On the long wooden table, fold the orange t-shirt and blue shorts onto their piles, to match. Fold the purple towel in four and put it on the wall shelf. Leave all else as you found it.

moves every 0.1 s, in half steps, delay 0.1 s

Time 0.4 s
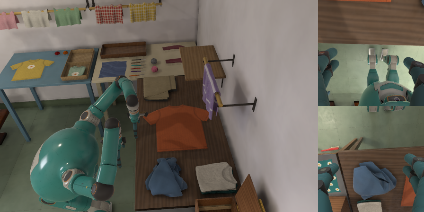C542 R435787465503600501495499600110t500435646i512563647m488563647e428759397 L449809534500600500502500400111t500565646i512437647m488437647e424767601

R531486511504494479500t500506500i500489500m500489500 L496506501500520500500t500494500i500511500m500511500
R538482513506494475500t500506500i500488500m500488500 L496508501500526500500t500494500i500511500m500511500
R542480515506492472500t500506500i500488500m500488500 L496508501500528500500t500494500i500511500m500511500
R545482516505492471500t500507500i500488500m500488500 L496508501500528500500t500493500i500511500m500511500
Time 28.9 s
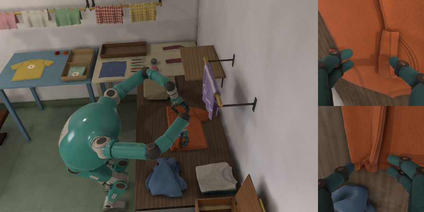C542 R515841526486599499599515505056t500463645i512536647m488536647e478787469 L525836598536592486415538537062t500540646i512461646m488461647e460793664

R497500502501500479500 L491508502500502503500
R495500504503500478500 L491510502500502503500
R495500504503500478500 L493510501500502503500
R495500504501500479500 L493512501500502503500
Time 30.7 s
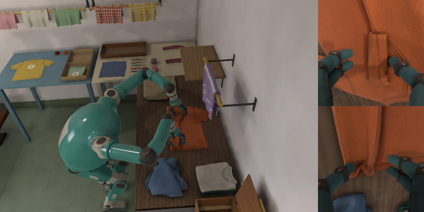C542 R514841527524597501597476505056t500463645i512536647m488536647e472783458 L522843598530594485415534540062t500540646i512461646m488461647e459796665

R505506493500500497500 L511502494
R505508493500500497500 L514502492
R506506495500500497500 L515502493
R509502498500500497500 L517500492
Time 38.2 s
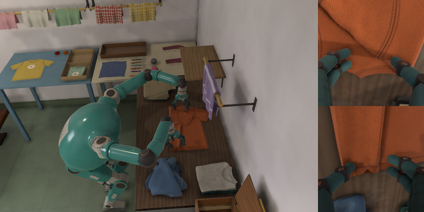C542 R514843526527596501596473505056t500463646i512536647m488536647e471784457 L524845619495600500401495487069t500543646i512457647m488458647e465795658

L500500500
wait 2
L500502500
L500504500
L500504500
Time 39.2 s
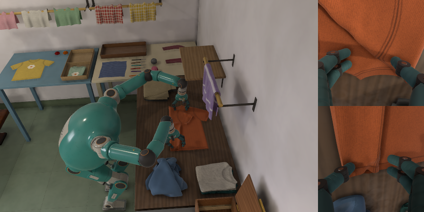C542 R514843526527596501596473505056t500463645i512536647m488536647e471784457 L524846619495600500401495486069t500543646i512457647m488458647e465796659

hold
Rt500500501 L500504500
hold
Rt500501501
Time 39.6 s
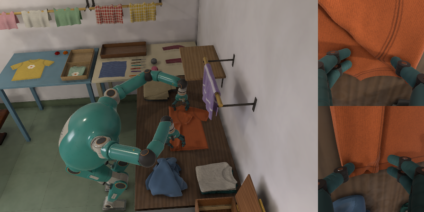C542 R514843526527596501596473505056t500463645i512536647m488536647e471784457 L524847619495600500401495486069t500543646i512457647m488458647e465796659

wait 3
L500502500m500499500
hold
L498504501
hold
Rt500499500 L500504500
Rt500499499
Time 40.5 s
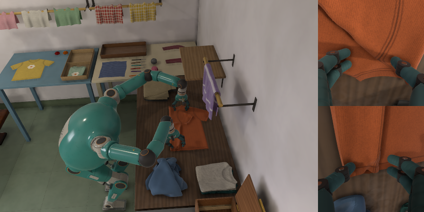C542 R514843526527596501596473505056t500463645i512536647m488536647e471784457 L524847619496600500401496486069t500543646i512457646m488458646e464796659

Li500501499m500499499
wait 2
L497504500t500509500i500491500m500490500
Rt500500501 L494504499t500517500i500480500m500479500
L494502499i500477500m500476499
L494504499t500510500i500481499m500479498
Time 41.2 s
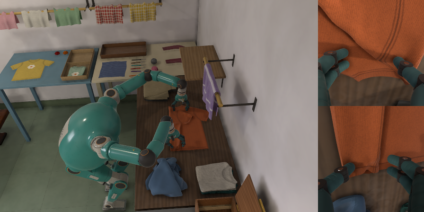C542 R513843526528596501596472505056t500463645i512536647m488536647e471784457 L523847619496600500401496486093t500555646i512445647m488445647e464796659

L494504499i500488498m500487498
L494502499t500503500m500494499
L494502499t500501499i500498499m500499499
L494502499i500501500m500502500
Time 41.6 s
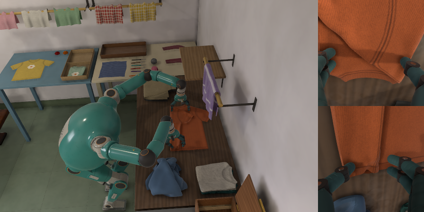C542 R514843526527596501596473505055t500463646i512536647m488536647e471784457 L522847619496600500401496486114t500561646i512431645m488429645e463796660

L494502499t500495500i500505502m500505502
L493502501t500488501i500511503m500512504
L493504501t500481501i500517504m500517504
L493504501t500479500i500520503m500520503
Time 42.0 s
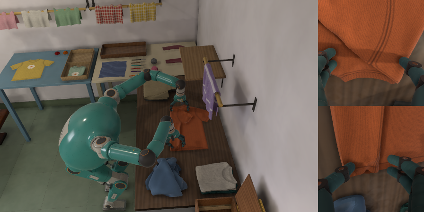C542 R514843526527596501596473505055t500463646i512536647m488536647e471784457 L520847619496600500401496486101t500553646i512436647m488435647e463796661

Rt500500499 L494506499m500516503
L494506499t500495500i500510501m500509501
Lt500503500i500503500m500503500
Lt500506500i500499499m500501499
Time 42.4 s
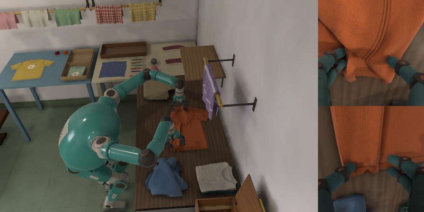C542 R514843526527596501596472505055t500464645i512536647m488536647e471784457 L520847618497600500401497486071t500538646i512450649m488448649e462796662

Rt500500501 L497506500t500506499
Lt500500499i500504499m500504499
Lt500500499i500503499m500504499
Lm500503499
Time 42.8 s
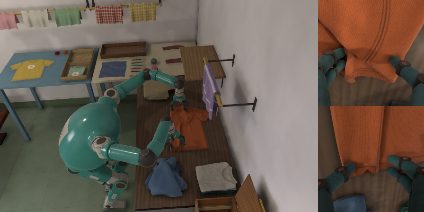C542 R514843526527596501596473505055t500464646i512536647m488536647e471784457 L519847618496600500401496486076t500542646i512450647m488449647e462796662

Lt500499500i500502500m500502500
Lt500499500i500502500m500502500
R500500500 L500502500t500500501
R500496500 L500498500t500502500
R500492500 L498494501t500505500i500501500
R500488500 L497488500t500507500
R500488500 L497484500
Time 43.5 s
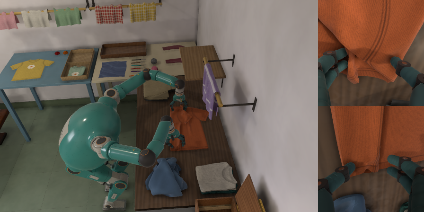C542 R514842526527596501596473505055t500464646i512536647m488536647e471783456 L519846619495600500401495486076t500545646i512452647m488452647e462795662

R500488500 L499486498t500503500
R500490500 L500490500
L500494500
hold
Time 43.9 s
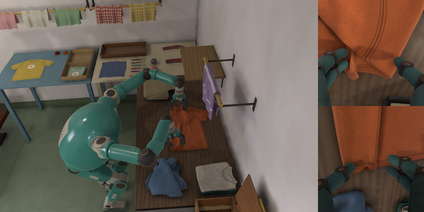C542 R513840526527596501596473505055t500464646i512536647m488536647e471782457 L519844618495600500401495486080t500549646i512452647m488452647e462795661

hold
hold
R498500501500500503500t500502500i500498500m500498500 L499498498t500498500i500501500m500501500
R496500501499500506500t500505500i500495500m500495500 L496496498500502500500t500490500i500510500m500510500
R491500502499500508500t500505500i500495500m500495500 L493494495500504503500t500488500i500512500m500512500
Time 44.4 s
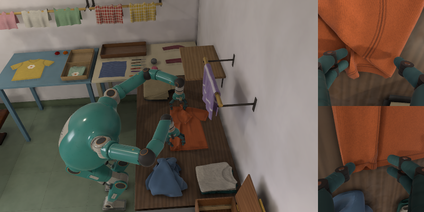C542 R513840526526597501596474505053t500465646i512535647m488535647e471782457 L519843618495600500401495486078t500548646i512453647m488452647e462794662

R487498503500500513500t500506500i500495500m500494500 L489492493500506503500i500512500m500512500
R485498504500500516500t500506500i500494500m500494500 L488490491500506503500t500489500i500512500m500512500
R485500504498500517500t500502499i500498499m500499499 L487490493500506503500t500489500i500511500m500511500
R487502505499500518500t500506498i500495499m500495499 L485492491498506501500t500494499i500505499m500505499
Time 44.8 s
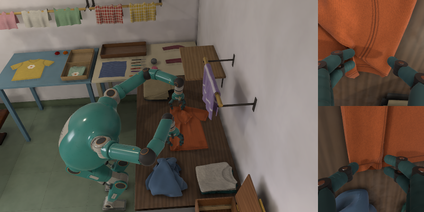C542 R510839526517599500599483505040t500472646i512529647m488528647e472782459 L516841617493600500401493490049t500534646i512468647m488468647e462794661

R488500504499500518500t500501500i500498500m500498500 L485496491500506503500t500497500i500503500m500503500
R488500504499500518500t500504500i500497500m500497500 L485498491501506504500t500494499i500505499m500505499
R488502504499500518500t500499500i500499500m500499500 L487500493499504506500t500487497i500510498m500510498
R491504505499500518500t500499500 L487500493499502508500t500498500i500502500m500502500
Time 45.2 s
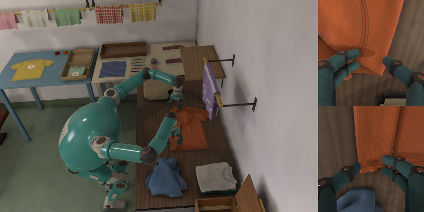C542 R507839527503600500600497505034t500475645i512526646m488526646e474784461 L513840615491600500401491495035t500526645i512474646m488474646e462793661

R491504505498500517500 L485502494500500510500t500504501i500498501m500498501
R491508505498500517500 L484506492500500510500
R492508503499500518500 L484508492500500510500
R494510505501500517500e508502517 L487508493499500511500
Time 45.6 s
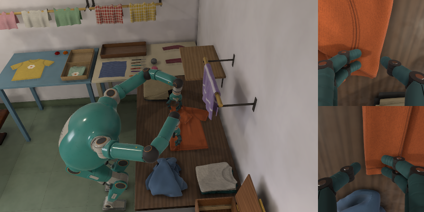C542 R505841528489599499599511505035t500474645i512526646m488526646e476785465 L510841613484599500401484495035t500527645i512475647m488475647e463794660

R495510504498500514500e507502515 L488508494499500508500
R497508502497500510500 L490508497499500506500
R498504501499500506500 L493504498
R500502500 L497502500500500503500
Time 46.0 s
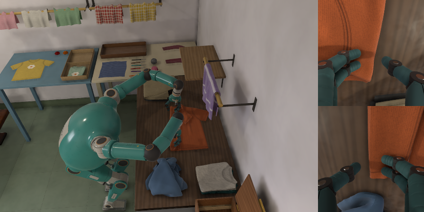C542 R504842529480598498598520505035t500474645i512526646m488526646e477786467 L507843612479598499402479495036t500527645i512475647m488474647e463795660

R500502500501500502500
hold
hold
L500502500
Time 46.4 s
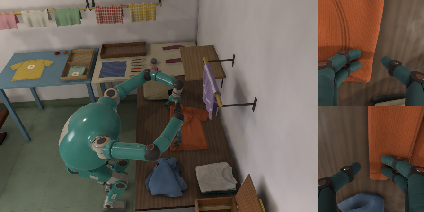C542 R504843529479598499598521505035t500474645i512526646m488526646e477786467 L507843612478597499403478495036t500527645i512475647m488474647e464795660

R500502500 L500504500
R500504500 L500506500
L500506500
R500502500
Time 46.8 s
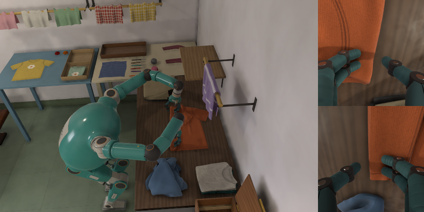C542 R504843529479598499598521505035t500474645i512526646m488526646e477787467 L507844612478597499403478495036t500527645i512475647m488474647e464796660

hold
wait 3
R500502500 L500502500
R499504498
L500504500
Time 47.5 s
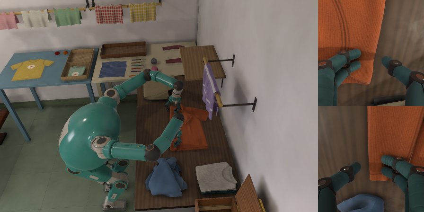C542 R504844529479598499598521505035t500474645i512526646m488526646e477787467 L507844612478597499403478495036t500527645i512475647m488474647e464796660

R500502500
R500504500 L499504498
hold
R500502500 L500502500
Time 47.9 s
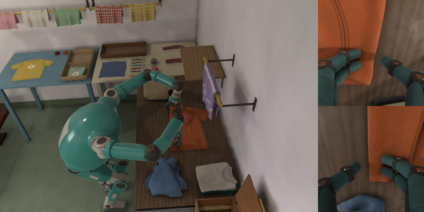C542 R504844529479598499598521505035t500474645i512526646m488526646e477787467 L507845612478597499403478495036t500527645i512475647m488474647e464796660

R498502501i500501500m500501500 L500502500
R498504501 L498504501
hold
hold
Ri500500501
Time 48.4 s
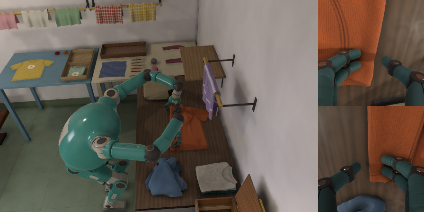C542 R503845529479598499598521505035t500474645i512526647m488526647e477787467 L506845612478598499403478495036t500527645i512475647m488474647e463796660

Rm500500501
hold
Ri500501501
L497502500
Rm500501500 L493504501
Ri500501500 L487504500
L484502500
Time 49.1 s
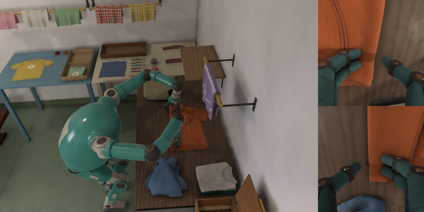C542 R503845529480598499598521505035t500474645i512526647m488526647e477787467 L505846612478598499403478496036t500527645i512474647m488474647e463796661

R497502500 L480502500i500499500m500499500
R494502499 L474500500
R494502499 L471498502
R494502499 L470498501
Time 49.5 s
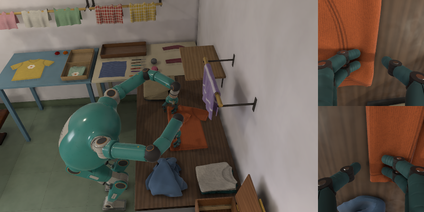C542 R503845529480598499598520505036t500474645i512526647m488526647e477787466 L501845612478598499403478495036t500527645i512474647m488474646e461796663

R492502499 L470498501
R490502500 L470498501
R489502499 L469500499
R486500498 L469500499
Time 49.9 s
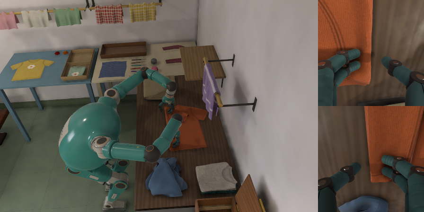C542 R501845529480598499598520505036t500474645i512526647m488527647e477787465 L493845612478598499403478495037t500527645i512473647m488473647e457796668

R484500500 L469502499m500501500
R482500499 L470502501
R480500498m500499500 L470502501
R478500497 L469502499i500501500
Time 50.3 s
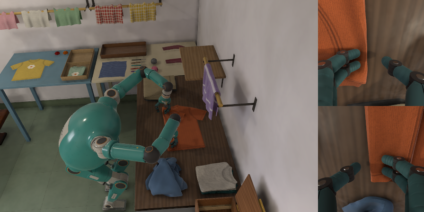C542 R497844529479598499598521505036t500474645i512526647m488527647e476787464 L487845612478598499403478495036t500527645i512473647m488474646e454795671

R474500500 L469502499
R472498499 L470500501500500500500
R472500499 L470498501
R469502499 L469498499
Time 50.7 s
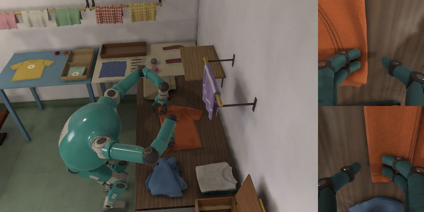C542 R491844529479598499598521505035t500474645i512526647m488526647e475786461 L480845612478598499402478495036t500527645i512474647m488474646e451795673

R466502499 L469498499
R465502497 L470498501
R462500497 L470500501
R459498496i500499500 L470502501
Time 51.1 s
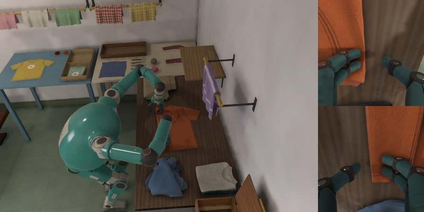C542 R484844528480598499598520505036t500474645i512527647m488526647e473786459 L473845612478598499402478495036t500527645i512474647m488474646e448794676

R458498498 L469502499
R460498498 L469502499
R462500497 L472502499
R466502499 L477502500
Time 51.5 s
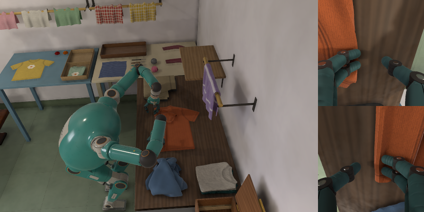C542 R476844528480598499598520505035t500474645i512526647m488526647e472785457 L467846612478598499403478495036t500527645i512474647m488474646e445794677

R472502499 L483502501
R479502499 L487502500
R486502498 L492502499
R493504498 L496502498
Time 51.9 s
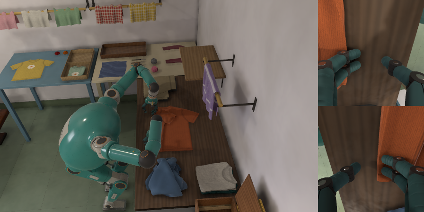C542 R470845528480598499598520505035t500474645i512526647m488526647e471785455 L464846612478598499403478495036t500527645i512474647m488474646e443794678

R497502500
hold
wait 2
R500490500500500500500t500501500i500498500m500498500 L497484500500500497500t500498500i500502500m500501500
R500476500500500497500t500505499i500495499m500496499 L494468499501500494500t500494499i500504499m500504499
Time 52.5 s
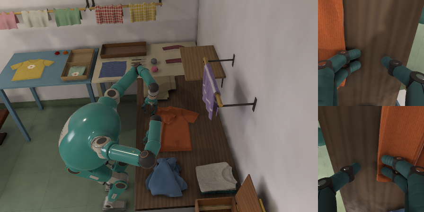C542 R470845528479598499598521505035t500474645i512526647m488526647e471785455 L463846612478598499403478495036t500527645i512474647m488474646e443793678

R500466500501500492500t500501500i500498500m500499500 L498458497501504492500t500498500i500502500m500501500
R504462502501500489500t500504499i500496499m500496499 L503456495500506487500t500495499i500504499m500505499
R518464504500502487500t500499501i500501500m500501500 L517460492499510486500t500502501i500499501m500500501
R534468504500502487500 L534466491499514486500
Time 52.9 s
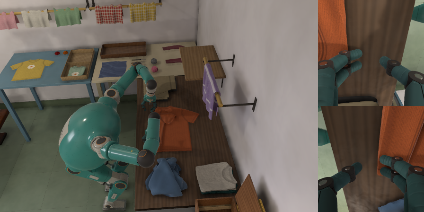C542 R471837528486599499599514505028t500477645i512522646m488522646e469781455 L464837611486599500401486499028t500522645i512478646m488478646e443790678

R552474508502500486500t500498501 L554474488499516486500
R565480508500498484500 L566480484499516486500t500501500i500499500m500499500
R559488507500500487500 L563488486500512487500e527496479
R548494506500500490500 L551494491500508490500
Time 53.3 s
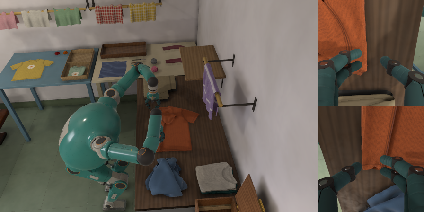C542 R482832529496600500600504505031t500475646i512523646m488524646e470779457 L476832608496600500401496510032t500525646i512476647m488476647e449790673

R525498503 L526498495
R508500501500500497500 L509502498500502497500
hold
hold
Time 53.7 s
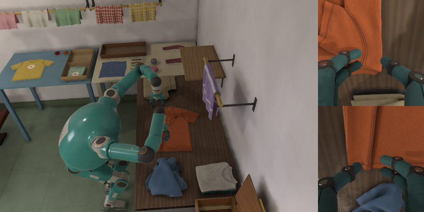C542 R487832530499600500600501505031t500475646i512524646m488524646e471780458 L481831607500600500401500513032t500525646i512476647m488476647e450790672

B501499500
B509496500
B522492500
B532489501
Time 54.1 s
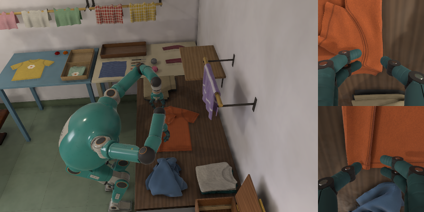C542 R488831529500600500600500505031t500475646i512524646m488524646e472780458 L482831607501600500401500513032t500525646i512476647m488476647e452790672

R507504499 B533489501
B524492500
hold
hold
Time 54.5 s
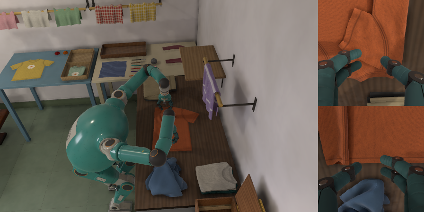C542 R503832525499600500600501505031t500475646i512524646m488524646e486780454 L497832602500600500401500513032t500525646i512476647m488476647e465790668

hold
hold
hold
hold
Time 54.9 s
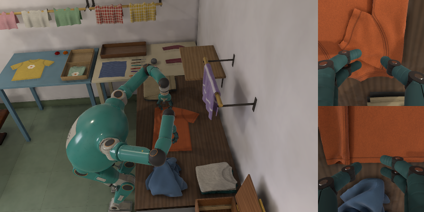C542 R501832525500600500600500505031t500475646i512524646m488524646e485780454 L495831603500600500401500513032t500525646i512476647m488476647e464790668

hold
R506500501 L506502498502502499500
R513502500 L518506496503504498500
R524504499 L534510491505506496500
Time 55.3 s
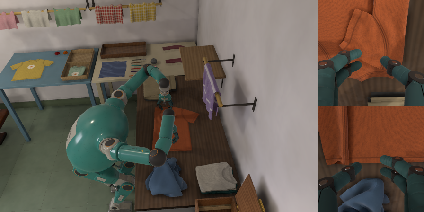C542 R502831526500600500600500505031t500475646i512524646m488524646e485780454 L496832603501600501401501514032t500525646i512476647m488476647e465790667

R534504499 L547512489508510494500
R540506499 L557516488508512491500
R543508500 L561516488510512490500
R543508500 L564516488510514490500
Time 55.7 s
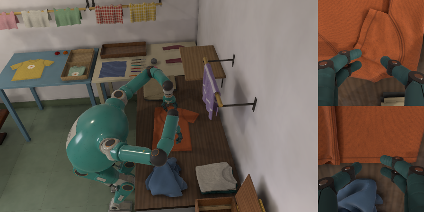C542 R508832525499600500600501505031t500475646i512524646m488524646e486781455 L505834601505600505402504520032t500525646i512476647m488476647e471792663

R540508499 L565514490510514490500
R540510499 L565514492510514490500
R538512500 L563514494509514493500e522502470
R538512500 L566514494504514499500e522500470
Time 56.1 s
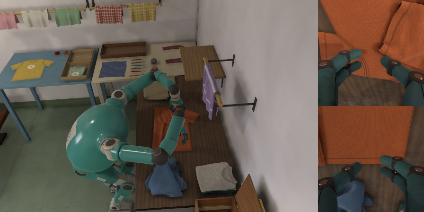C542 R518835525499600500600501505031t500475646i512524646m488524646e489784459 L521838599513598513406508532032t500525646i512476647m488476647e478794654

R536512500 L568512495501514504500e523506467
R536514500500500497500 L567510498498514507500
R534518501 L566510500499514508500
R530518499 L563510499499514508500
